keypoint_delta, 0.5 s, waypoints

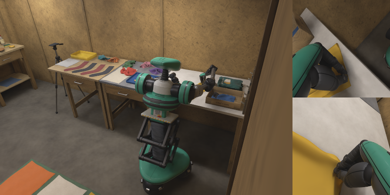R 554 1138 2079, 0 100 0, -70 0 71, 0, tips 12 46 123, 21 48 125, 1 52 128, -12 47 121, -28 49 109. L 275 1138 1813, 2 100 3, -72 -1 69, 0, tips 13 -40 125, 17 -51 125, 6 -45 63, -10 -43 56, -22 -42 51. Base. Camera 1164, -3 53 85, 100 5 0

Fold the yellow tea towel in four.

R506492495503500496497500503t506526486i498484492m504488493r500500500l501500500 L505492495t506467483i506531482m500500500r500500500l500500500 B500500500
